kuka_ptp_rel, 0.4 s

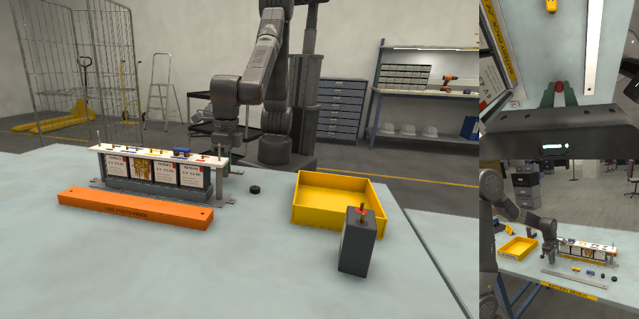R joints -21 30 95 0 55 -93, 494 96 31, -1 0 -100, -92 -40 1, 17. Torso joints 375. Base. Camera 1039 566 321, -75 -58 -33, -62 78 3

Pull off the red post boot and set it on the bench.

PTP_REL {A1 -0.01, A2 1.18, A3 0.70, A4 0.00, A5 -1.88, A6 0.00}
GRIP(0.5)
